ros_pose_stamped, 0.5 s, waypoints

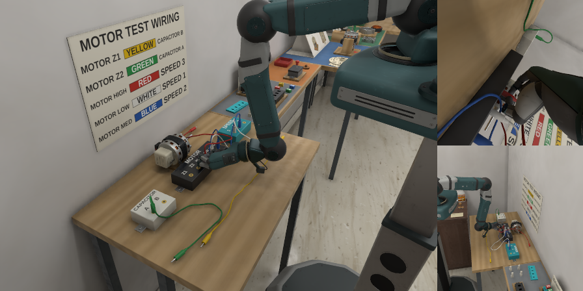R 489 234 898, 95 -10 -29, 10 99 -3, 0, tips 17 37 106, 18 57 108, 6 45 62. Camera -113 794 1492, 57 -60 -56, -72 -69 0
pose: {position: {x: 0.4886, y: 0.2337, z: 0.8975}, orientation: {x: 0.031, y: 0.804, z: -0.042, w: 0.593}}
gripper: {position: 0.0000}
thumb: {thumb_x: 0.0174, thumb_y: 0.0366, thumb_z: 0.1058}
index: {index_x: 0.0184, index_y: 0.0566, index_z: 0.1081}
middle: {middle_x: 0.0063, middle_y: 0.0453, middle_z: 0.0623}

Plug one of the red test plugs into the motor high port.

pose: {position: {x: 0.4880, y: 0.2343, z: 0.8982}, orientation: {x: 0.028, y: 0.804, z: -0.045, w: 0.593}}
gripper: {position: 0.0084}
thumb: {thumb_x: 0.0169, thumb_y: 0.0289, thumb_z: 0.1074}
index: {index_x: 0.0173, index_y: 0.0643, index_z: 0.1085}
middle: {middle_x: 0.0063, middle_y: 0.0443, middle_z: 0.0654}
